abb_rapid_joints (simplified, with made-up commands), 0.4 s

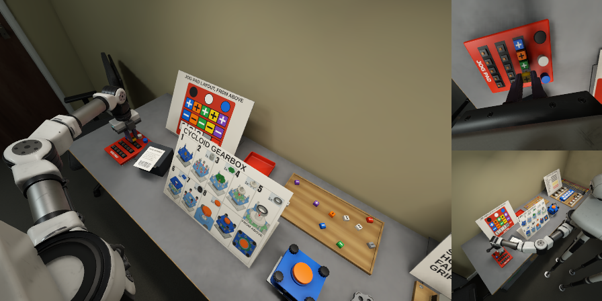R joints -88 94 101 62 81 82 -63, 591 552 65, 0 0 -100, 100 0 0, 17. Torso joints 685. Base. Camera 336 -193 727, 53 42 -74, 64 -77 2
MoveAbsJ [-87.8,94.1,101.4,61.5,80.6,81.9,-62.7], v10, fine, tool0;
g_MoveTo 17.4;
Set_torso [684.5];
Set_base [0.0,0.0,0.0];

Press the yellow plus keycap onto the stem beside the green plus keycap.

MoveAbsJ [-87.9,93.0,102.1,61.8,81.2,80.7,-62.9], v40, fine, tool0;
g_MoveTo 9.3;
Set_base [0.0,0.1,0.0];
